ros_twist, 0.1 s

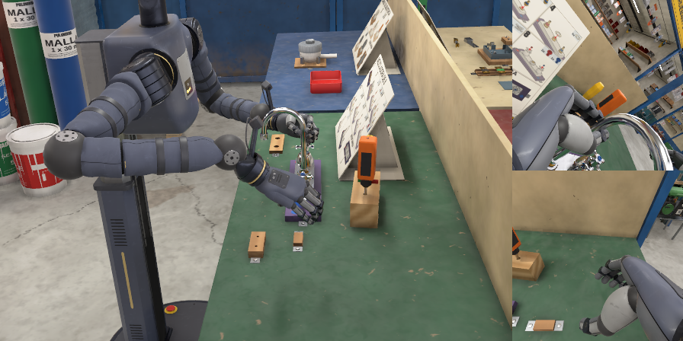R 434 -393 172, 15 47 -87, 95 -31 0, 68, tips 15 5 124, 21 88 126, 4 88 125, -13 89 122, -27 89 109. L 434 1 185, 17 -99 0, -99 -17 -1, 6, tips 16 -33 124, 21 -53 126, 3 -55 125, -13 -57 121, -27 -52 109. Base. Camera 501 -1588 838, -12 89 -43, 99 10 -6

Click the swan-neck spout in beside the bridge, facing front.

right_twist: {linear: {x: 0.000, y: 0.000, z: 0.000}, angular: {x: 0.00, y: 0.00, z: 0.00}}
right_gripper: {position: 0.069}
right_thumb: {thumb_x: 0.000, thumb_y: 0.000, thumb_z: 0.000}
right_index: {index_x: 0.000, index_y: 0.000, index_z: 0.000}
right_middle: {middle_x: 0.000, middle_y: 0.000, middle_z: 0.000}
right_ring: {ring_x: 0.000, ring_y: 0.000, ring_z: 0.000}
right_little: {little_x: 0.000, little_y: 0.000, little_z: 0.000}
left_twist: {linear: {x: 0.001, y: -0.014, z: -0.010}, angular: {x: 0.02, y: -0.01, z: 0.03}}
left_gripper: {position: 0.000}
left_thumb: {thumb_x: 0.000, thumb_y: 0.000, thumb_z: 0.000}
left_index: {index_x: 0.000, index_y: 0.000, index_z: 0.000}
left_middle: {middle_x: 0.000, middle_y: 0.000, middle_z: 0.000}
left_ring: {ring_x: 0.000, ring_y: 0.000, ring_z: 0.000}
left_little: {little_x: 0.000, little_y: 0.000, little_z: 0.000}
cmd_vel: {linear: {x: 0.000, y: 0.000}, angular: {z: 0.00}}
